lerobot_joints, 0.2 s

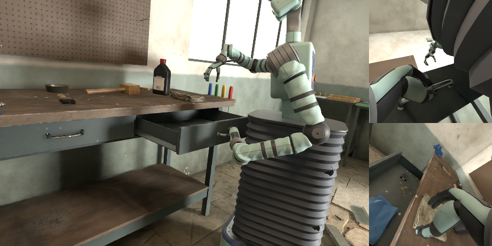R joints 74 59 -48 118 103 -79 38, 462 -73 1014, 1 2 -100, 52 86 2, 53, tips 13 6 104, 18 72 105, 4 72 105. L joints -30 3 2 105 148 -86 -80, 239 137 774, 45 -82 -36, -40 17 -90, 0, tips 12 -37 102, 17 -43 104, 3 -36 101. Torso joints 222. Base. Camera -104 1287 1085, 46 -86 -23, -87 -49 9
{"right_j1.pos": 74.4, "right_j2.pos": 58.6, "right_j3.pos": -48.2, "right_j4.pos": 118.3, "right_j5.pos": 103.2, "right_j6.pos": -79.2, "right_j7.pos": 38.0, "right_grip.pos": 66, "right_thumb_x.pos": 12.6, "right_thumb_y.pos": 6.3, "right_thumb_z.pos": 104.4, "right_index_x.pos": 17.8, "right_index_y.pos": 72.4, "right_index_z.pos": 105.4, "right_middle_x.pos": 3.5, "right_middle_y.pos": 72.3, "right_middle_z.pos": 104.8, "left_j1.pos": -30.5, "left_j2.pos": 3.4, "left_j3.pos": 2.3, "left_j4.pos": 104.7, "left_j5.pos": 148.4, "left_j6.pos": -85.7, "left_j7.pos": -80.3, "left_grip.pos": 0, "left_thumb_x.pos": 12.0, "left_thumb_y.pos": -37.2, "left_thumb_z.pos": 102.4, "left_index_x.pos": 17.5, "left_index_y.pos": -42.9, "left_index_z.pos": 104.3, "left_middle_x.pos": 3.4, "left_middle_y.pos": -35.8, "left_middle_z.pos": 101.4, "t1.pos": 222.0, "forward.pos": 0.0, "left.pos": 0.0, "turn_left.pos": 0.0}

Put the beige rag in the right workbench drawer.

{"right_j1.pos": 72.0, "right_j2.pos": 55.6, "right_j3.pos": -45.1, "right_j4.pos": 103.3, "right_j5.pos": 110.8, "right_j6.pos": -77.9, "right_j7.pos": 14.6, "right_grip.pos": 67, "right_thumb_x.pos": 12.7, "right_thumb_y.pos": 6.0, "right_thumb_z.pos": 104.4, "right_index_x.pos": 17.7, "right_index_y.pos": 72.7, "right_index_z.pos": 105.4, "right_middle_x.pos": 3.6, "right_middle_y.pos": 72.5, "right_middle_z.pos": 104.8, "left_j1.pos": -31.2, "left_j2.pos": 3.5, "left_j3.pos": 2.3, "left_j4.pos": 105.7, "left_j5.pos": 148.2, "left_j6.pos": -85.7, "left_j7.pos": -80.2, "left_grip.pos": 0, "left_thumb_x.pos": 17.1, "left_thumb_y.pos": -62.6, "left_thumb_z.pos": 87.3, "left_index_x.pos": 16.0, "left_index_y.pos": -25.4, "left_index_z.pos": 94.2, "left_middle_x.pos": 4.1, "left_middle_y.pos": -33.4, "left_middle_z.pos": 99.2, "t1.pos": 222.1, "forward.pos": 0.0, "left.pos": 0.1, "turn_left.pos": 0.0}
